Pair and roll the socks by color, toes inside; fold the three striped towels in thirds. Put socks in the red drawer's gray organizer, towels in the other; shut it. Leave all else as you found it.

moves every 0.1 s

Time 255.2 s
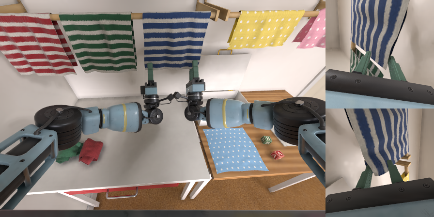C545 R532560381496429570504429429037e585560298 L486561377495429571496571571043e430568300 E500545

R500500500500500500493
L500500500500500500493
R500500500500500500493
L500500500500500500493
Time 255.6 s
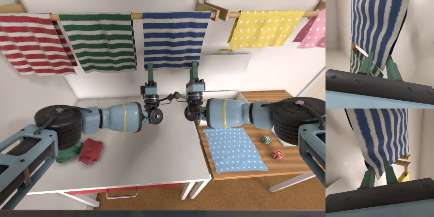C545 R532560381496429570504429429023e585560298 L486561377495429571496571571025e430568300 E500545

R500500500500500500493
L500500500500500500493
R500500500500500500494
L500500500500500500493
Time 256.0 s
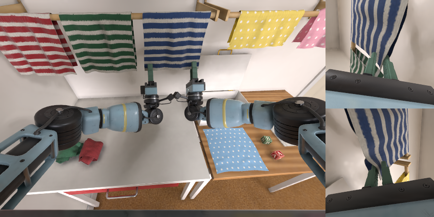C545 R532560381496429570504429429010e585560298 L486561377495429571496571571011e430568300 E500545

R500500500500500500497
L500500500500500500496
R500500500500500500497
L500500500500500500497
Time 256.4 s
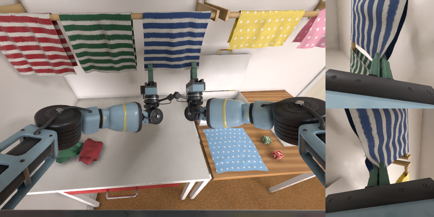C545 R532560381496429570504429429002e585560298 L486561377495429571496571571003e430568300 E500545

hold
hold
hold
R500500500500500500504
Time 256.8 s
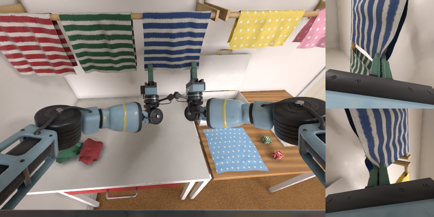C545 R532560381496429570504429429002e585560298 L486561377495429571496571571002e430568300 E500545

L500500500500500500504
hold
hold
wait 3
R501495490499500500500 L501495491499500500500
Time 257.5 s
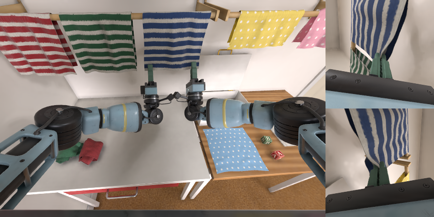C545 R532560380496429571504429429002e585560298 L486561377495430571496571570002e430568300 E500545

R501491480498500500500 L501490482498500500500e486490501
R502488476498500500500 L501487477498500500500e485488501
R502489476498500500500 L502488478498500500500e487490500
R502490477498500500500 L501488479498500500500
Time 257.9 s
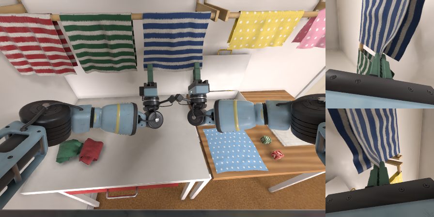C545 R533556370496432573504427432002e593556297 L486556367495432573496574568002e424564301 E500545

R501490479498500500500 L501489481498500500500
R500493487 L500494488
L500497496
hold
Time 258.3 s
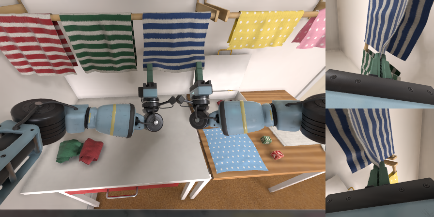C545 R533554366496433574504426433002e597554295 L486554363495433574496575567002e421562301 E500545

L500500501
R500500500
hold
L501500500
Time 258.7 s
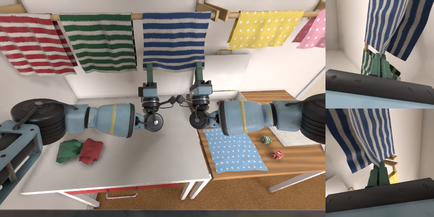C545 R533554366496433574504426433002e597554295 L486554363495433574496574567002e421562301 E500545

L501500500
hold
hold
R501483493e507487498 L500483493499500500500
R502466487499500500500e514477496 L501466487
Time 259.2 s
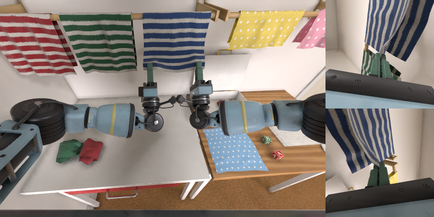C545 R533551365496433574504426433002e598552294 L487552362495434575496575566002e420561301 E500545

R502457483e517474493 L501457483499500499500e491475502
R502461483499500500500e515477492 L501461483e492477501
R502459484499500500500e514476492 L501458485e493477501
R502461484e514478491 L501460485499500500500e494479501
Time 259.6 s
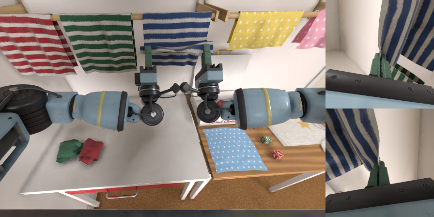C545 R534534358496434575504424435002e604541292 L487534355495435576496576565002e416551302 E500545

R502460484e513478491 L501459484e495478500
R502457484500499500500e511477490 L501458485499500500500e496477499
R501458489e509478491 L501458490e497478499
R500457494e506478492 L500457494e497477498
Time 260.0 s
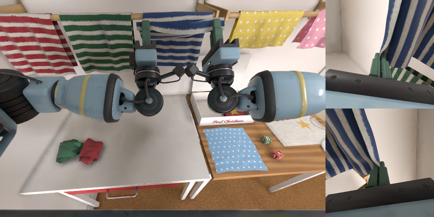C545 R535516352496435576504424435002e609532288 L488516349495436577496577564002e414541301 E500545

R500457497e504478492 L500456497e499476498
R500456496e503478492 L500455497e499476497
R500457496499500500500e503479492 L500457497e500478497
R501456495e502479491 L500456496e500477496
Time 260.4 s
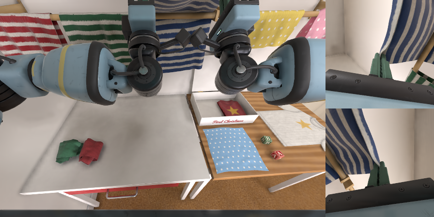C545 R535497350496435576504424435002e610522284 L488497348495436577496577564002e414531300 E500545

R501456496e501479491 L499456497e501476495
R500456496e500479491 L500456497e502477495
R500457496e499480491 L500457497e503479495
R500457497e498481492 L500456497e504477494
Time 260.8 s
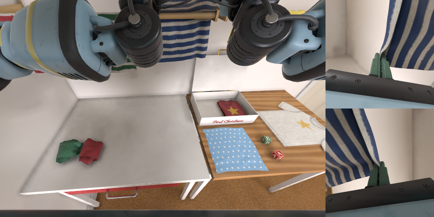C545 R535478349496436576504423436002e611513280 L488478346495436577496577564002e414521298 E500545

R500455501e495479492 L499455500499500499500
R500456505499500500500 L499457505498500500500
R499456507498500499500 L499456508498500500500
R499455507498500499500 L499455508498500500500e508478493
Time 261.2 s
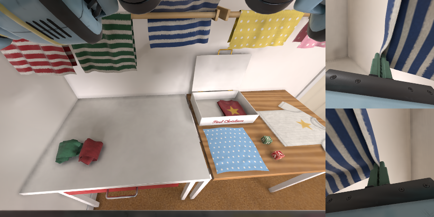C545 R535460350496436577504423436002e608505277 L487461347495437578496578563002e417512295 E500545

R500457507498500500500e496488496 L499456508498500500500e509477491
R500456506498499500500e488480494 L500456507498500500500e511478491
R500458508497500500500e486477492 L499457508498500500500e513480492
R499456507e483478494 L499457507498500500500e514480490
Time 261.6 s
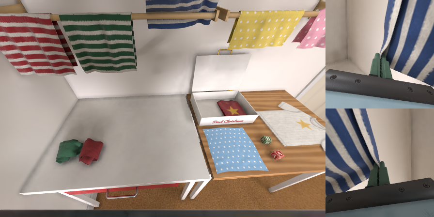C545 R535440354496439579503421439002e603497275 L487440352495440580496580560002e422503292 E500545

R499455507498500500500e482480495 L498454506498500500500
R499457508e480481495 L499457507498500500500
R500455507498500500500e478485498 L500456507498501500500
R500460507498500500500e477490503 L500460507
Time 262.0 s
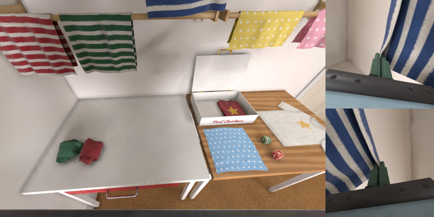C545 R535420357496441581503419442002e594489274 L487420355495442582496582558002e430494287 E500545

R500475504e485494502 L499474503499500500500
R500491501e495498500
hold
hold
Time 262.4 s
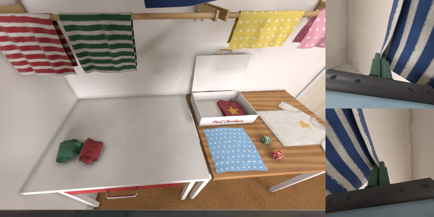C545 R535414358496442581503418442002e590487275 L487414356495443582497582557002e434491285 E500545

hold
hold
L500500500 E500496
E500476
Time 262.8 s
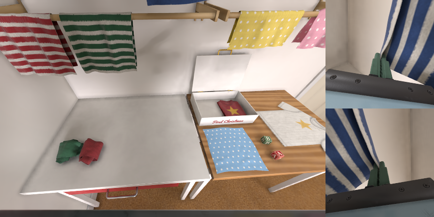C545 R535414358496442581503419442002e590487274 L487414356495443582496582557002e434491285 E500545

E500445
E500416
E500401
E500407
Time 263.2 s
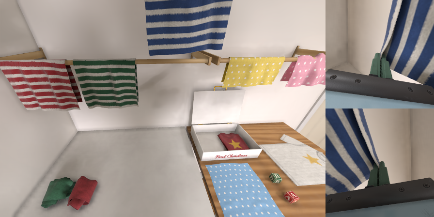C529 R534420355495442581504419442002e590494272 L486421353494443582496582557002e433497282 E500528

E500434
hold
hold
hold
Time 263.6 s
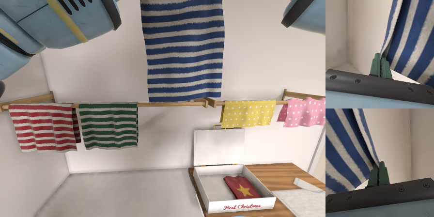C516 R534426355495442581504419442002e590500272 L486426352494443582496582557002e433503281 E500515

hold
hold
hold
hold
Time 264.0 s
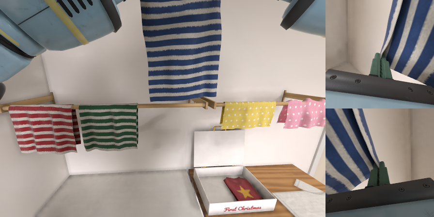C515 R534426355495442581504419442002e590500272 L486426352494443582496582557002e433503281 E500515

hold
hold
hold
hold
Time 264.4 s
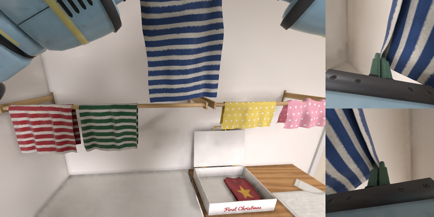C515 R534426355495442581504419442002e590500272 L486426352494443582496582557002e433503281 E500515

hold
hold
hold
hold
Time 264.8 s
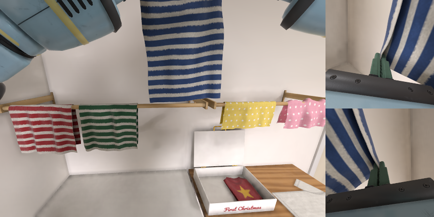C515 R534426354495442581504419442002e590500272 L486426352494443582496582557002e433503281 E500515

hold
hold
hold
hold
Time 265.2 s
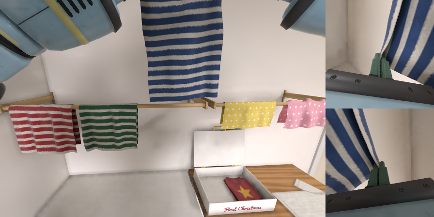C515 R534426355495442581504419442002e590500272 L486426352494443582496582557002e433503281 E500515

hold
hold
hold
hold
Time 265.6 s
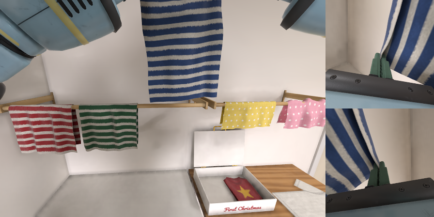C515 R534426355495442581504419442002e590500272 L486426352494443582496582557002e433503281 E500515

hold
hold
hold
hold
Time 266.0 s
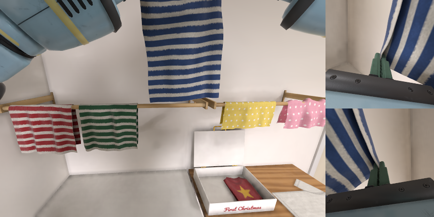C515 R534426355495442581504419442002e590500272 L486426352494443582496582557002e433503281 E500515

hold
R500519501497500500500 L500519501497500500500
R500539501494500499500 L501538501495500499500
R500548502493500499500 L501547503494500499500
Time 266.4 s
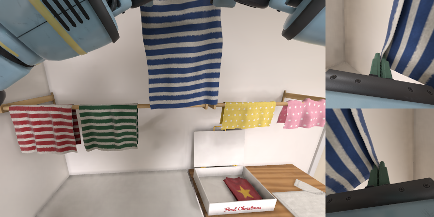C515 R534435355495445584503416446002e594503273 L486435352494446584496584554002e430507283 E500515

R500546502493500500500e518512500 L501546502493500499500
R500546502492500500500e516511500 L500546501493500500500
R500546501493500499500e515512501 L500545500493500500500
R500546501493500499500e514513501 L500545501493500499500
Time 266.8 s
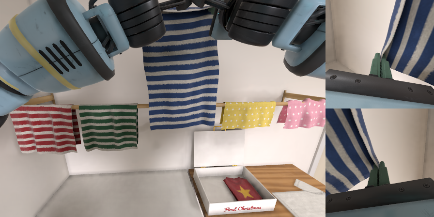C515 R534454355494454589503411454002e601508273 L486454353494454589497589545002e423514287 E500515

R500547502493500500500e512513502 L501547502493500499500e490516507
R500546502493500500500e511513502 L501547502493500500500e491514507
R500545501493500499500e511513502 L501545501493500500500e492515507
R499547501492500499500e508513503 L501547502493500499500e494519506
